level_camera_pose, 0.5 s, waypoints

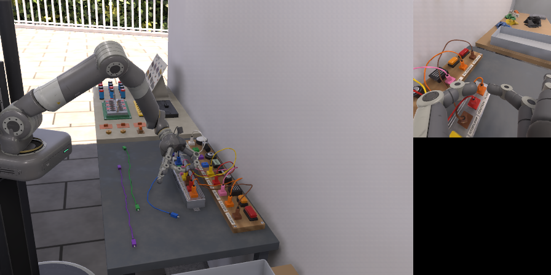R -29 720 1339, 57 50 -65, -76 0 -66, 18, tips 0 -22 158, 30 125 157, 0 20 160, -30 124 157. Base. Camera 863, 2 39 92, 100 -6 0
R493680585557550435424500434018t500500500i500500500m500500500r500500500 B500500500

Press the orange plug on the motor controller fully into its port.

R499693577557550435425500434017t500501500
